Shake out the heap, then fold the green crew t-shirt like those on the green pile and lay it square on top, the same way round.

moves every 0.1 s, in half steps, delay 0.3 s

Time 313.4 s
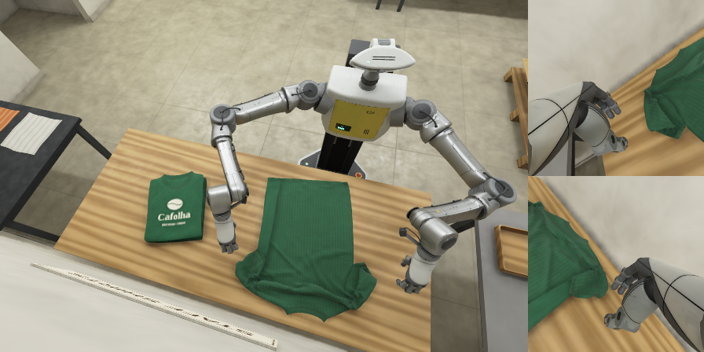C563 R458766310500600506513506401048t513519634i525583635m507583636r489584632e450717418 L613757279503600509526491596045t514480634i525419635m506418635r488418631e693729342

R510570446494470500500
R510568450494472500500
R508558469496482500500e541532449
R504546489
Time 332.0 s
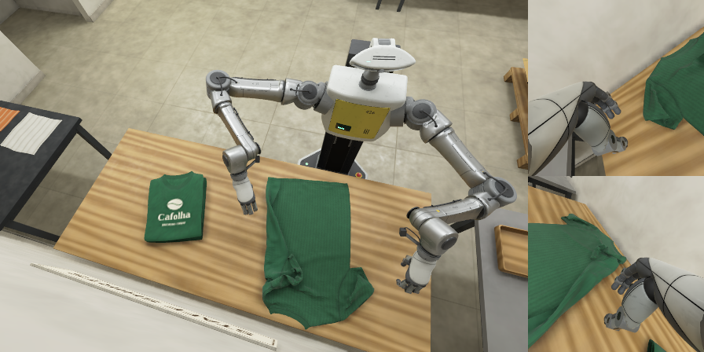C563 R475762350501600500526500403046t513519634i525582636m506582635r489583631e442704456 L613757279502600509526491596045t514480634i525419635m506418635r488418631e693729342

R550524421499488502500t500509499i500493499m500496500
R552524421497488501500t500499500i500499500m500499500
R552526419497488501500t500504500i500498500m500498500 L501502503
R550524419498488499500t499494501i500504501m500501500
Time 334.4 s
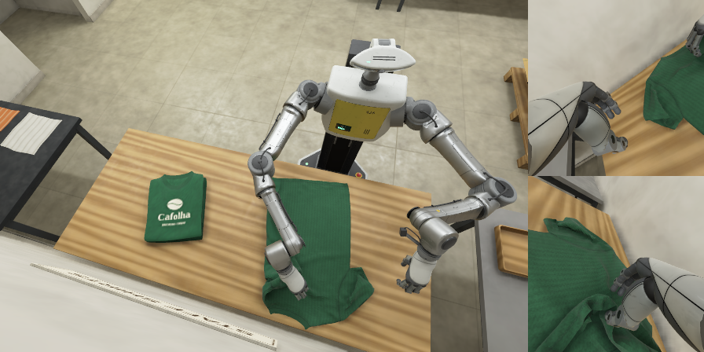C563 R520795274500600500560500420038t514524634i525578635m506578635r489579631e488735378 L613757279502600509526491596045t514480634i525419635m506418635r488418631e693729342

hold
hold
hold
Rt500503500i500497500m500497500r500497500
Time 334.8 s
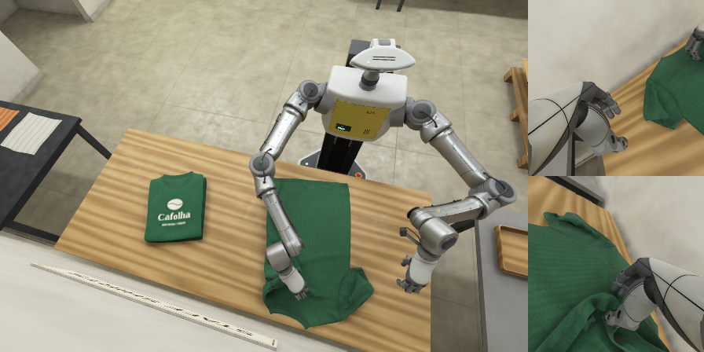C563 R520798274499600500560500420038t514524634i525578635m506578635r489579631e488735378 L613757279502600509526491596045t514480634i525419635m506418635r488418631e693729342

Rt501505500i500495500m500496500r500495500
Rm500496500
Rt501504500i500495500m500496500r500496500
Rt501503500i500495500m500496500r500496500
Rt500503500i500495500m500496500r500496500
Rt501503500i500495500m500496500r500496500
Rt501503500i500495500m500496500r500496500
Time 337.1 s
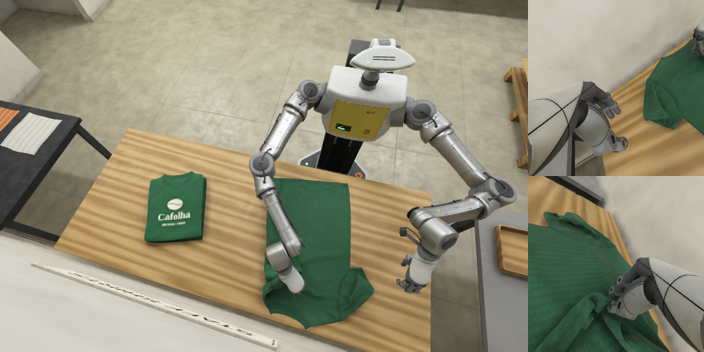C563 R520798274499600500560500420000t517539635i526554636m507555636r489552631e488735378 L613757279502600509526491596045t514480634i525419635m506418635r488418631e693729342

Rt506542476
Rt506542476
Rt506542476
Rt506542476
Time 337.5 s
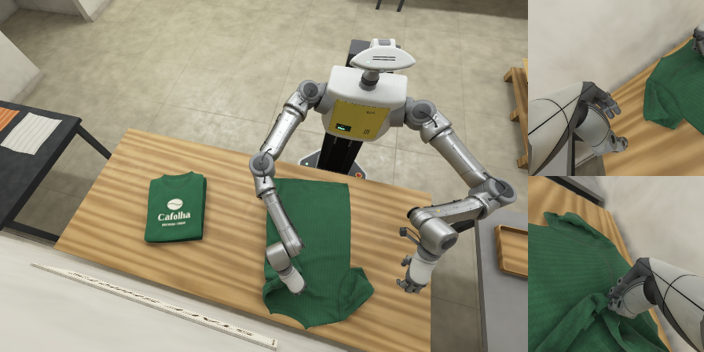C563 R520798274499600500560500420000t517543634i526555636m503551634r489550631e488735378 L613757279502600509526491596045t514480634i525419635m506418635r488418631e693729342

Rt506542476
Rt506542476
Rt506542476
Rt506542476
Rt506542476
Rt506542476
Rt506542476
R503496499t506542476
R507490492500502500500t506542476
R511484489t506542476
R513482488500504500500t506542476
R513480488t506542476
R511482487500504500500t506542476
R511488487498504499500t506542476
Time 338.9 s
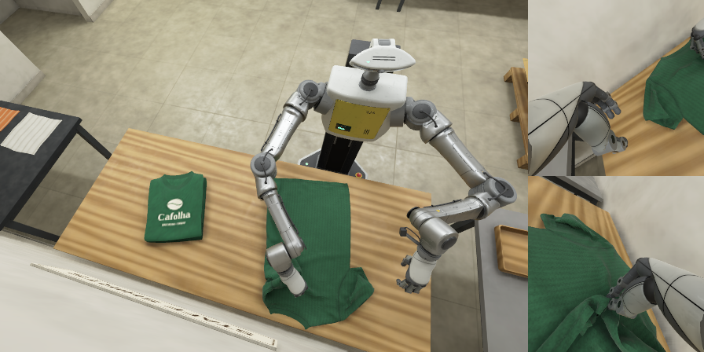C563 R522796272500600500559501419000t517543634i526555636m503551634r489550631e491734376 L613757279502600509526491596045t514480634i525419635m506418635r488418631e693729342

R512496485496506499500t506542476
R512502485494506498500t506542476
R510506485494508498500t506542476
R513508483494508498500t506542476
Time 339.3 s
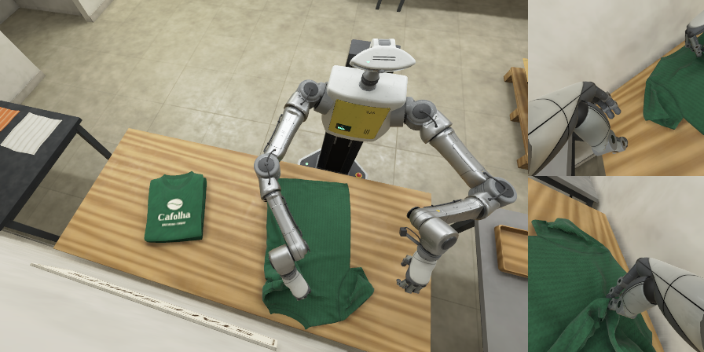C563 R524793269500600500556500417000t517543634i526555636m503551634r489550631e494733374 L613757279502600509526491596045t514480634i525419635m506418635r488418631e693729342

R513508483495508496500t506542476
R513506483495508496500t506542476
R512506485496508499500t506542476
R513506483496508499500t506542476
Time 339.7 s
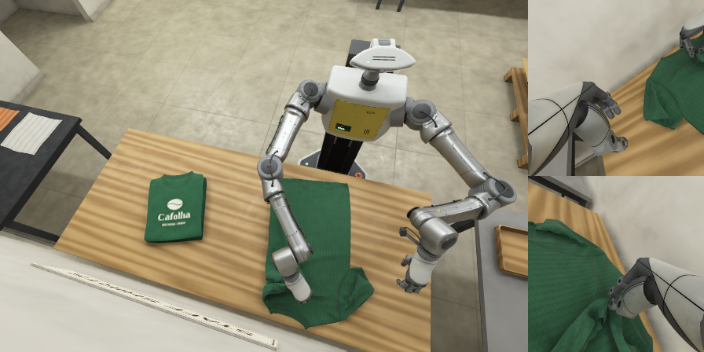C563 R527794265502600497552496415000t517543634i526555636m503551634r489550631e498735373 L613757279502600509526491596045t514480634i525419635m506418635r488418631e693729342

R511506483494508498500t506542476
R509504486494506498500t506542476
Rt506542476
Rt506542476
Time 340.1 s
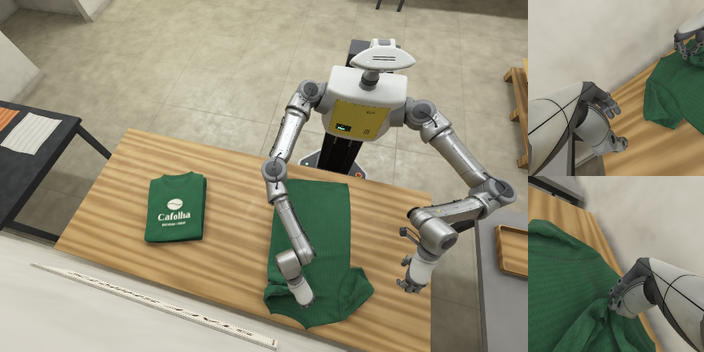C563 R529795261503600494547493412000t517543634i526555636m503551634r489550631e502736371 L613757279502600509526491596045t514480634i525419635m506418635r488418631e693729342

R500500504t506542476
Rt506542476
Rt506542476
R499500502t506542476
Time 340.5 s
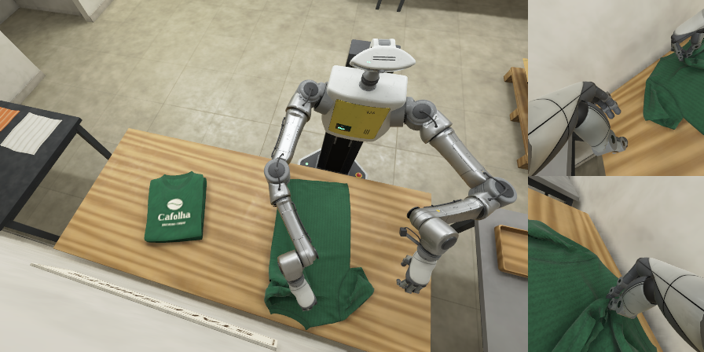C563 R530796259504600492545491411000t517543634i526555636m503551634r489550631e503736371 L613757279502600509526491596045t514480634i525419635m506418635r488418631e693729342

Rt506542476
R492490505t506542476
R477472508t506542476
R465456512500502500500t506542476
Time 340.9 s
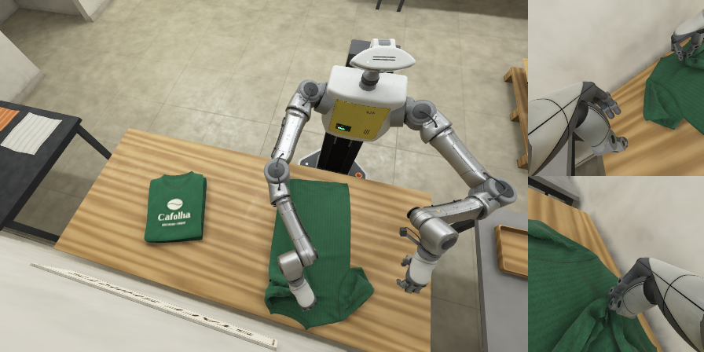C563 R530796259504600492545491411000t517543634i526555636m503551634r489550631e503736371 L613757279502600509526491596045t514480634i525419635m506418635r488418631e693729342

R461450513t506542476
R459454512t506542476
R459462512501502498500t506542476e475474510
R458468514t506542476
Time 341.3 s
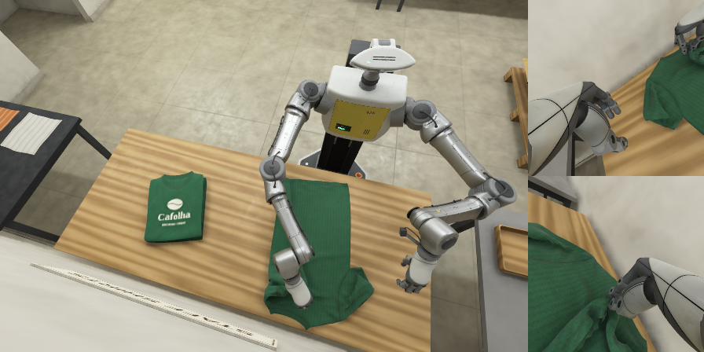C563 R524788261504600492544491411000t517543634i526555636m503551634r489550631e497733373 L613757279502600509526491596045t514480634i525419635m506418635r488418631e693729342

R454468513500504500500t506542476
R456468513t506542476
R457466511500502500500t506542476
R453468512500504500500t506542476
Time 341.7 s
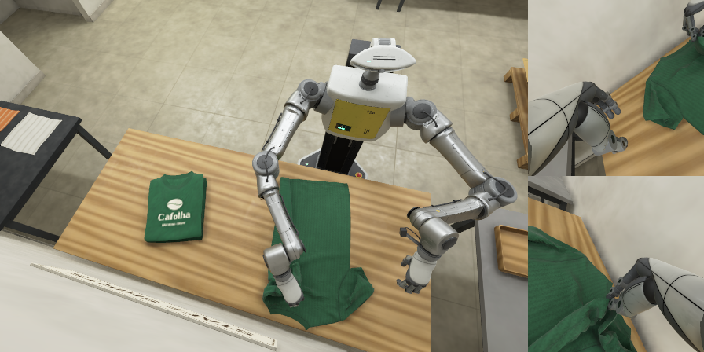C563 R515781263504600492543491410000t517543634i526555636m503551634r489550631e491728376 L613757279502600509526491596045t514480634i525419635m506418635r488418631e693729342

R451472511500504500500t506542476
R446476513500504500500t506542476
R446476513500506500500t506542476
R443476515t506542476
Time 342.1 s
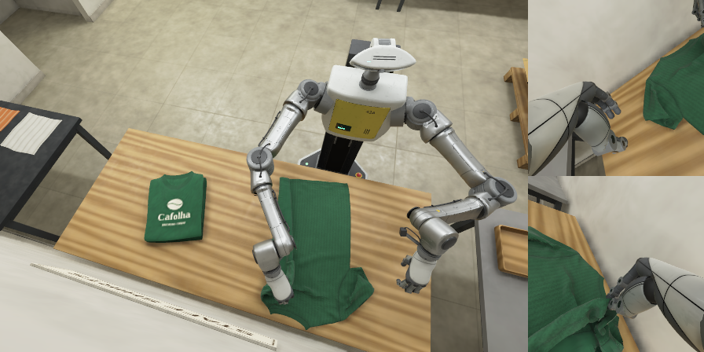C563 R506775265504600492541491409000t517543634i526555636m503551634r489550631e486725378 L613757279502600509526491596045t514480634i525419635m506418635r488418631e693729342

R446476513502504501500t506542476
R442480512500504500500t506542476i492473486
R443488510500504500500t506542476e492486505
R440494511500504500500t506542476
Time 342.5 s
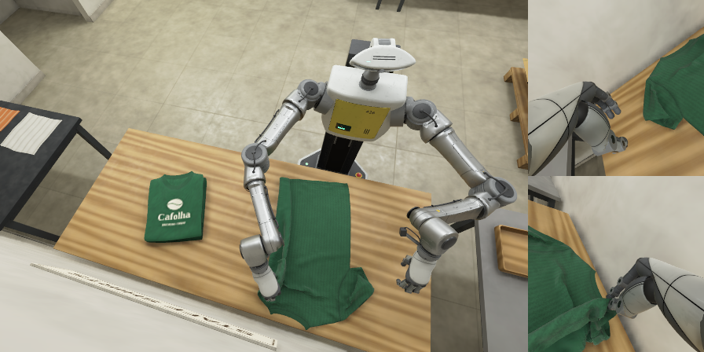C563 R494770267503600492538491408000t517543634i526555636m503551634r489550631e482723381 L613757279502600509526491596045t514480634i525419635m506418635r488418631e693729342

R440494511500504500500t506542476
R441494514500504500500t506542476
R441494514t506542476
R453496510499502502500t506542476
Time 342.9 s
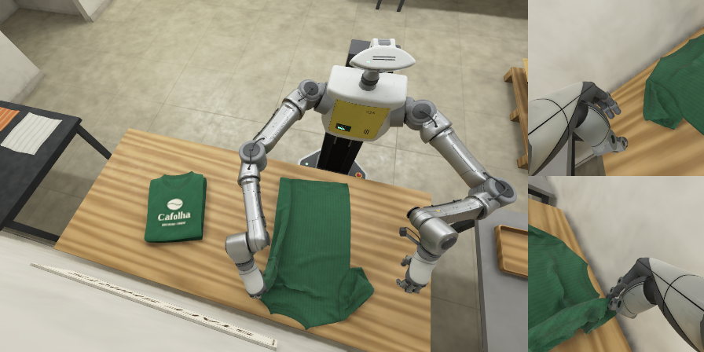C563 R482768269504600492535491407000t517543634i526555636m503551634r489550631e480721382 L613757279502600509526491596045t514480634i525419635m506418635r488418631e693729342

R479498505t506542476
Rt506542476
Rt506542476
Rt506542476
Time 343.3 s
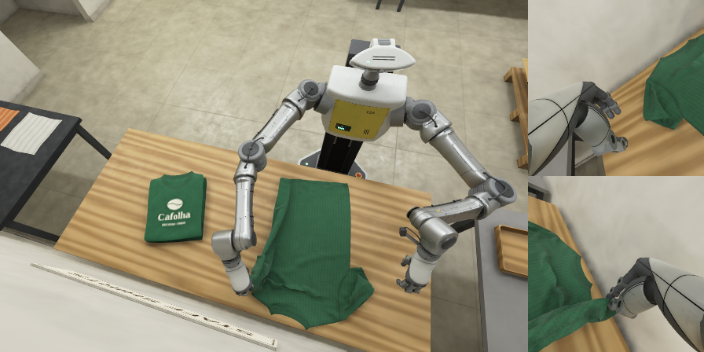C563 R473767270503600492534491406000t517543634i526555636m503551634r489550631e480721382 L613757279502600509526491596045t514480634i525419635m506418635r488418631e693729342

R500500504t506542476
Rt506542476
Rt506542476
Rt506542476
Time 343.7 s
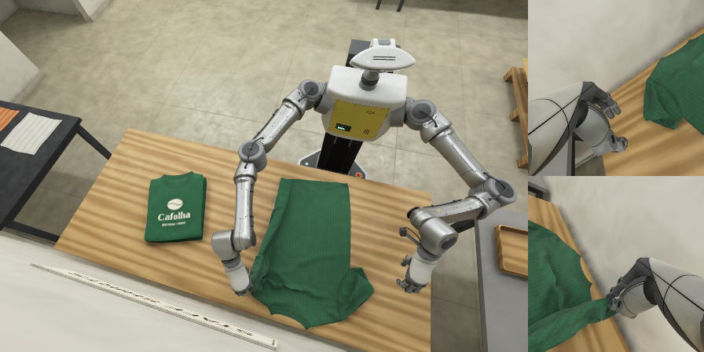C563 R473767270503600492534491406000t517543634i526555636m503551634r489550631e480721383 L613757279502600509526491596045t514480634i525419635m506418635r488418631e693729342

Rt506542476
Rt506542476
Rt506542476
Rt506542476
Rt506542476
Rt506542476
R501500503t506542476 L496502509500502500500t500498500i500502500m500502500r500502500
Rt506542476 L476506540500514500500t500496500m500501500
Rt506542476 L456510571500528500500t501489498i499506499m500503499
Rt506542476 L445512588499534502500t500498500i500501500m500501500
Rt506542476 L444512590499534502500t500502500
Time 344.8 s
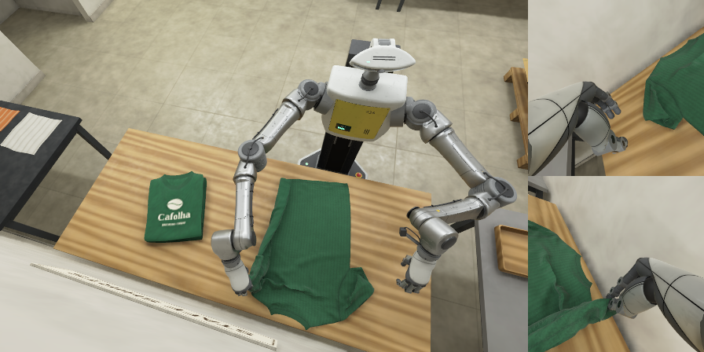C563 R473767270503600492534491406000t517543634i526555636m503551634r489550631e480721383 L612757280503600509527491596044t514479634i525420635m506419635r488419631e693730343

Rt506542476 L442512589500534500500
Rt506542476 L443512587502534501500
Rt506542476 L443512587502534501500
Rt506542476 L444514590502536501500
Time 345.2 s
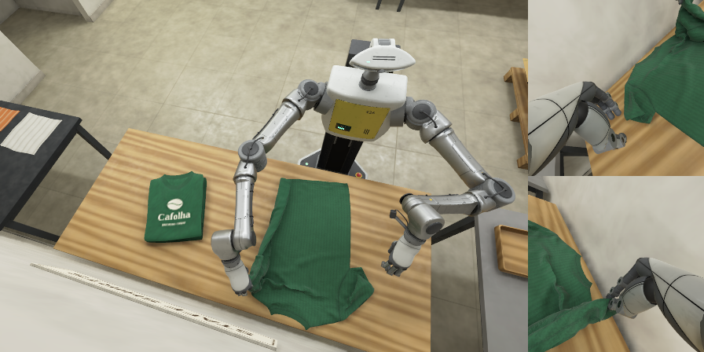C563 R473767270503600492534491406000t517543634i526555636m503551634r489550631e480721382 L601760297504600507549492587039t514476634i525422635m506420635r488420631e693733343

Rt506542476 L444514590500536500500
Rt506542476 L445512588502534501500e468508488
Rt506542476 L443512587502534501500
Rt506542476 L443512587502534501500
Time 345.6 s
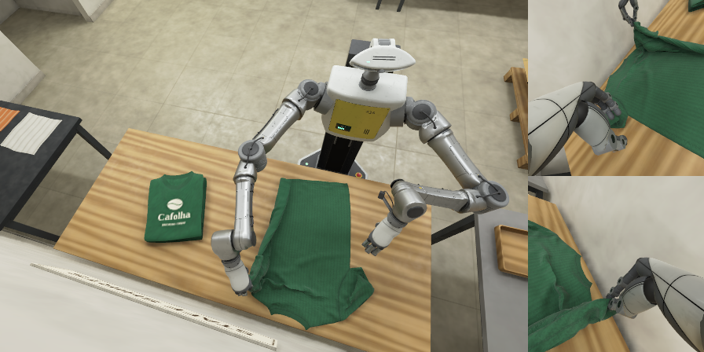C563 R473767270503600492534491406000t517543634i526555636m503551634r489550631e480721382 L589762315506600506568492573040t514477634i525421635m506420635r488420631e688736341

Rt506542476 L442516583500530500500
Rt506542476 L442518578499526502500
Rt506542476 L442522578501522503500
Rt506542476 L443522577501522503500
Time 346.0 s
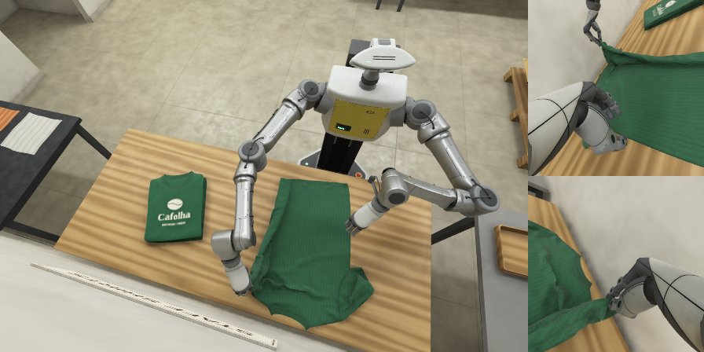C563 R473767270503600492534491406000t517543634i526555636m503551634r489550631e480720382 L578765333507600504584492554040t514477634i525421635m506420635r488420631e679738338

Rt506542476 L441520576499522502500
Rt506542476 L441520576499524502500
Rt506542476 L441520576501524503500
Rt506542476 L443522577501522503500
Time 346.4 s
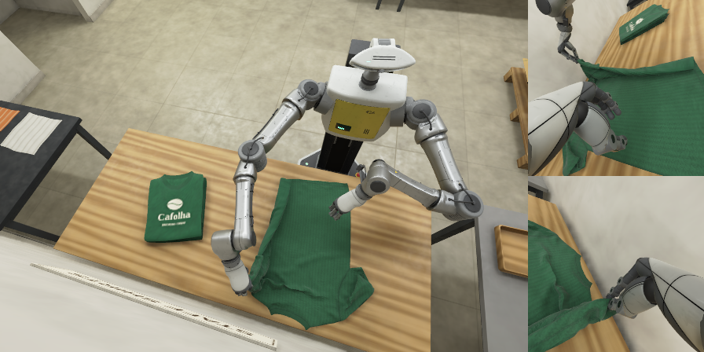C563 R473767270503600492534491406000t517543634i526555636m503551634r489550631e480720382 L566769348507600503591493540040t514477634i525421635m506420635r488420631e666743335

Rt506542476 L443522577499522502500
Rt506542476 L442520578499522504500
Rt506542476 L441520576500522504500
Rt506542476 L443522575501522503500
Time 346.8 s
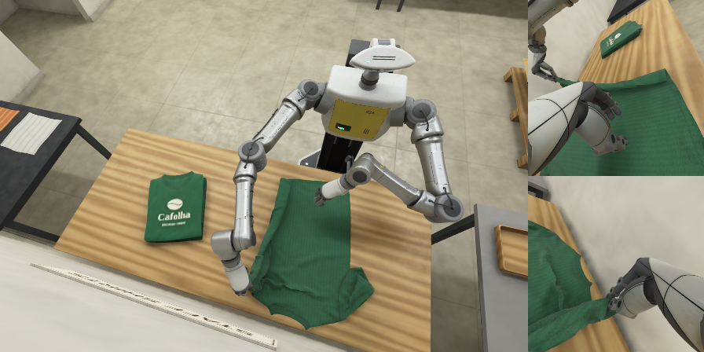C563 R473767270503600492534491406000t517543634i526555636m503551634r489550631e480720382 L553773363506600502597493524040t514477634i525421635m506420635r488420631e651747335

Rt506542476 L445528571501520503500
Rt506542476 L447534565500516506500
Rt506542476 L448536564500512506500
Rt506542476 L449538562500512506500
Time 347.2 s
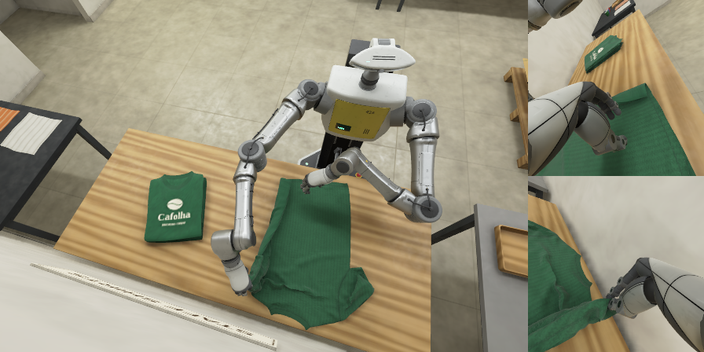C563 R473767270503600492534491406000t517543634i526555636m503551634r489550631e480720382 L541777379505600500599495509040t514477634i525421635m506420635r488420631e635751337

Rt506542476 L449538562500512506500
Rt506542476 L453534557500512506500
Rt506542476 L471520536
Rt506542476
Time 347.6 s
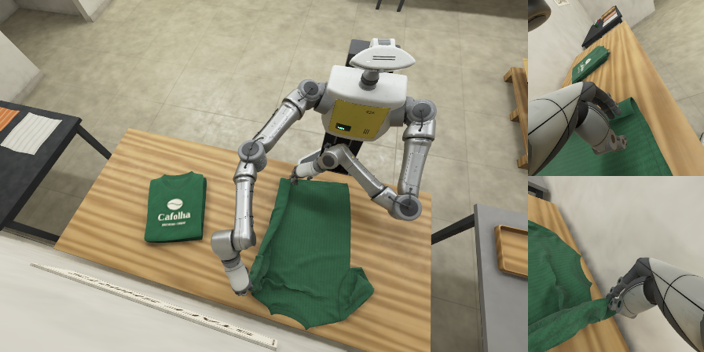C563 R473767270503600492534491406000t517543634i526555636m503551634r489550631e480720382 L529785391502600500600498499040t514477634i525421635m506420635r488420631e623758343

Rt506542476
Rt506542476
Rt506542476
Rt506542476
